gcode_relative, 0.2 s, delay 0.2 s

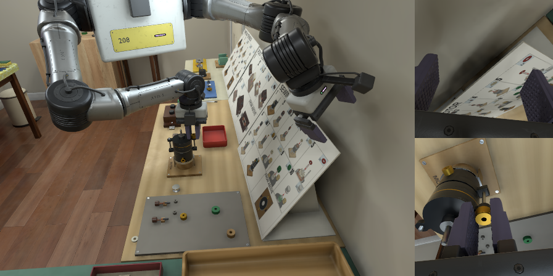R 324 72 937, 0 0 -100, 47 88 0, 17. L 701 253 1131, 11 60 -79, 21 -79 -57, 94. Base. Camera 1088 -167 1415, -79 30 -53, 38 92 -5

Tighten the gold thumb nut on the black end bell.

T1 G91 G1 X0.0 Y0.0 Z0.0 A0.0 B0.0 C-4.2 S0.4
